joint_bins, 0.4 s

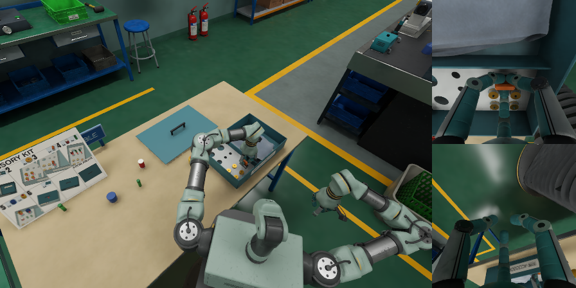R joints 97 64 -74 136 -118 129 119, 330 -282 149, 0 0 -100, 1 100 0, 27, tips 0 -21 146, 19 11 147, -19 11 147. L joints 97 13 -101 71 -112 103 -69, 576 66 54, -4 3 -100, -4 -100 -3, 11, tips 0 13 145, 8 -1 144, -17 -9 147. Torso joints 260. Base. Camera -182 113 1062, 63 11 -77, 23 -97 5

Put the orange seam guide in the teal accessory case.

128 128 128 128 128 128 128 48 128 128 128 128 128 128 128 128 128 128 128 128 129 128 128 128 0 128 128 128 128 128 128 128 128 128 128 128 128 128
